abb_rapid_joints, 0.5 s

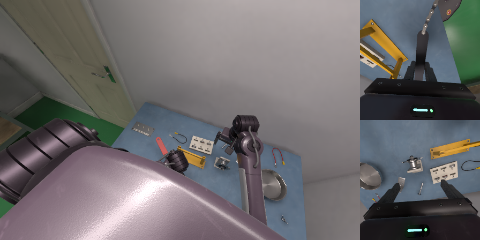R joints 8 -5 -27 99 -2 -109 29, 443 -28 191, 0 0 -100, 0 100 0, 110. L joints -6 43 -62 125 36 -95 94, 251 168 114, 9 23 -97, -88 47 3, 24. Torso joints 945. Base. Camera 115 39 794, 48 29 -83, 52 -85 0
T_ROB_R: MoveAbsJ [8.5,-5.1,-26.7,98.9,-2.5,-108.8,29.4], vmax, fine, tool0;
T_ROB_R: g_MoveTo 110.0;
T_ROB_L: MoveAbsJ [-6.2,43.2,-61.8,125.4,35.9,-95.0,94.1], vmax, fine, tool0;
T_ROB_L: g_MoveTo 24.4;
Set_torso [945.0];
Set_base [0.0,0.0,0.0];

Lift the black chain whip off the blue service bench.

T_ROB_R: MoveAbsJ [8.5,-5.2,-26.8,98.8,-2.4,-108.8,29.5], vmax, fine, tool0;
T_ROB_L: MoveAbsJ [-11.2,20.7,-56.3,107.1,44.0,-87.8,104.4], vmax, fine, tool0;
T_ROB_L: g_MoveTo 0.0;
Set_base [-0.1,0.2,0.0];
